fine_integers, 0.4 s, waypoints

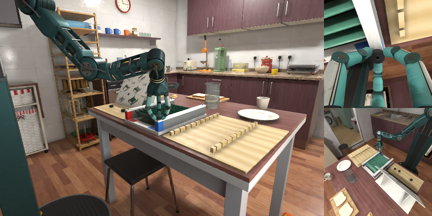R 409 -348 86, 0 0 -100, -66 -75 0, 24, tips 0 -21 153, 17 10 154, -17 10 154. Base. Camera -54 -935 322, 61 75 -26, 77 -64 -2
40855,-34758,8609,29351,-11086,-11,2418,0,-2128,15321,1725,996,15394,-1731,999,15419,0,0,0

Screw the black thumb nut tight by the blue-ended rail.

40853,-34661,8625,22022,-22435,-36,701,0,-1175,14809,466,262,14636,-288,174,14576,11,0,3
